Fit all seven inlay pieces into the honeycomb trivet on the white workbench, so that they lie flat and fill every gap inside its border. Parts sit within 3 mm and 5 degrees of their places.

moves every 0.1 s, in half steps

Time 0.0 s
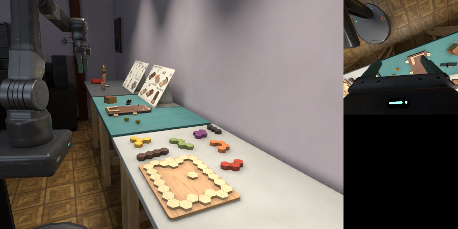C517 R381539561500600500486500599110e369443477

R501498499
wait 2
Re500508497
hold
R500498497e500516492
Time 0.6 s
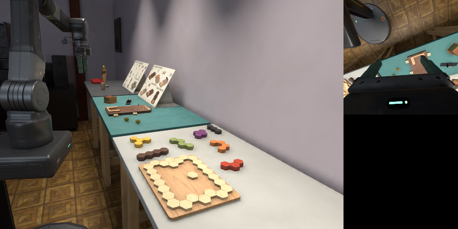C517 R381539561500600500486500599110e369444476

Re500520492
Re500524492
Re500524492
Re500528492
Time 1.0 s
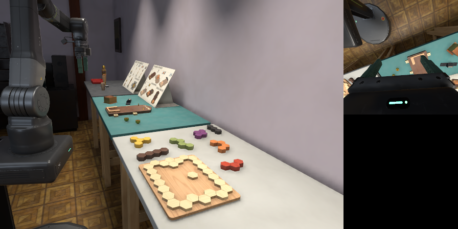C517 R381539561500600500486500599110e369449474

Re501530489
Re501534489
R501496499e501536489
Re500538492
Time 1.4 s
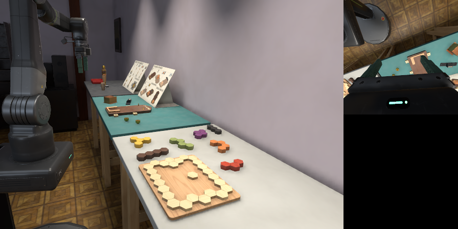C517 R381539561500600500486500599110e369456472

Re500538492
Re500540492
Re500540492
Re500540494
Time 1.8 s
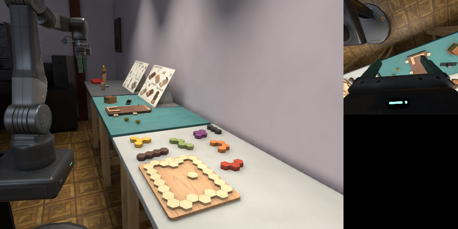C517 R381539561500600500486500599110e369465470

Re500540494
Re500540494
Re500540497
Re500540497
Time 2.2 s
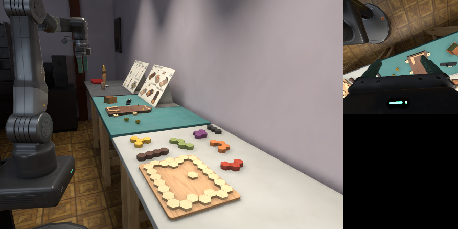C517 R381539561500600500486500599110e369473469

Re500540500
Re500540500
Re500540500
Re500540503
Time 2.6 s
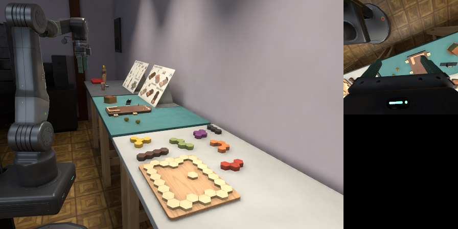C517 R381539561500600500486500599110e369482469

Re500540503
R500502497e500540503
Re498542504
R501500499e500544506
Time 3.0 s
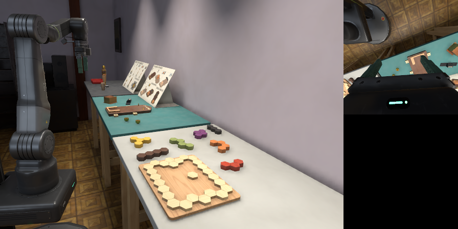C517 R381539561500600500486500599110e369491469

Re500536506
Re500526506
Re500520503
Re500518503
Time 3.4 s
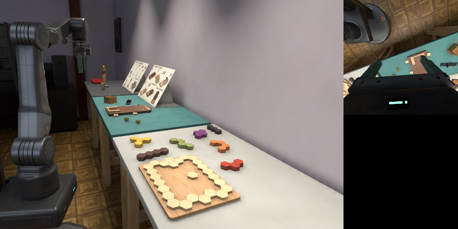C517 R381539561500600500486500599110e369497470

hold
R500502497e500510503
hold
hold
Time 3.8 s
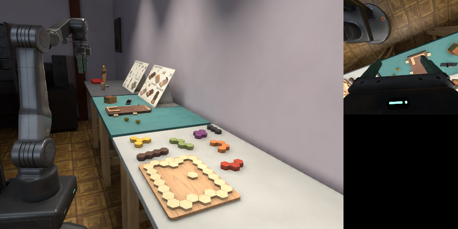C517 R381539561500600500486500599110e369500471

R501498499
hold
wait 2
R500508497e500508500
R500520497e500520500
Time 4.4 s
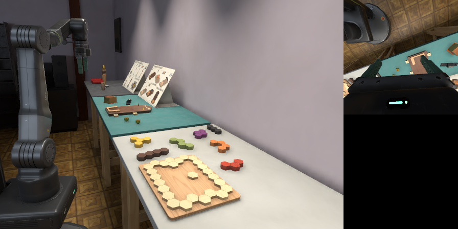C517 R381541561500600500486500599110e369500471

R501534499e500534500
R501546499e500540500
R501552499e500542497
R500546497e500542497
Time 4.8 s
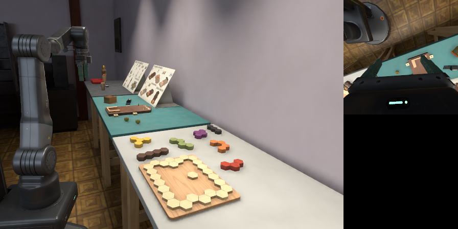C517 R381551561500600500486500599110e369508471

R500542497e500542500
R501538499e500542500
R501540499e500542500
R501540499e500542500
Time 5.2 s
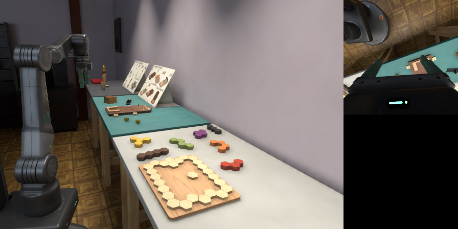C517 R381560561500600500486500599110e369517471

R500540497e500542500
R500538497e500542500
R500530497e500542503
R501514499e500528503
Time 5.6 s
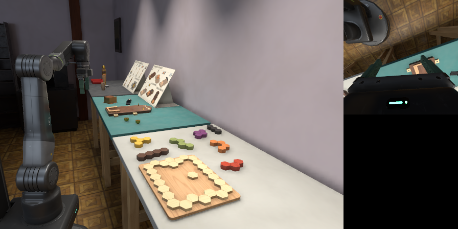C517 R381567561500600500486500599110e369526471

hold
hold
hold
hold
R519502497503494503472
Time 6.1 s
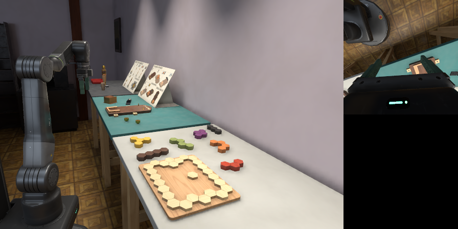C517 R381567561500600500486500599110e369527471

R539502492505488506500
R565504485508482506500
R585508480512478508500
R596512472515474508500
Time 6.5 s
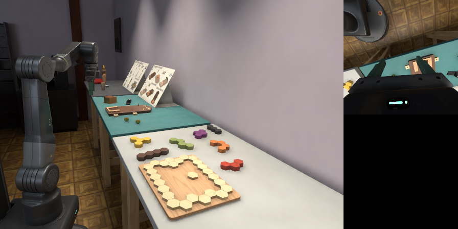C517 R391568559496600504476495597087e372526467

R601514466518472505500
R600514458521472503500
R599516454524474500500
R595518450524474497500
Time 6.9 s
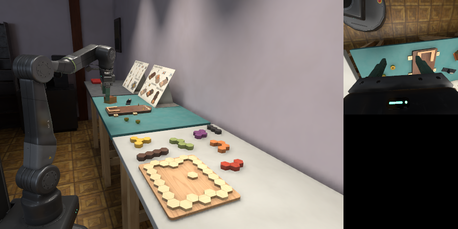C517 R415572550489597519455478587082e374526460

R591520442523476493500
R588522437523478487500
R584524432523480484500
R580526428522480483500
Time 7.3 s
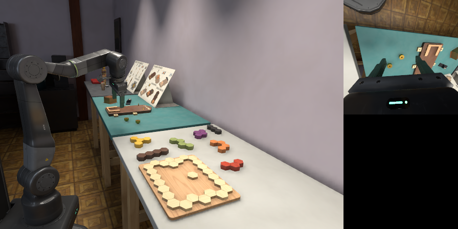C517 R434577537491593535440467573082e372525452

R576528423522482480500
R571530420521486476500
R565532417517488471500
R561534413514488468500
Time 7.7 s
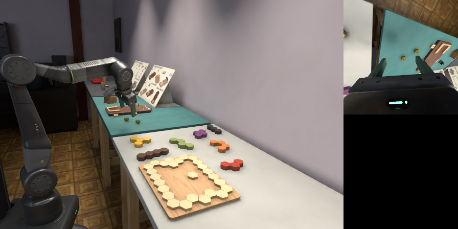C517 R448582522500588548428467561082e367525447

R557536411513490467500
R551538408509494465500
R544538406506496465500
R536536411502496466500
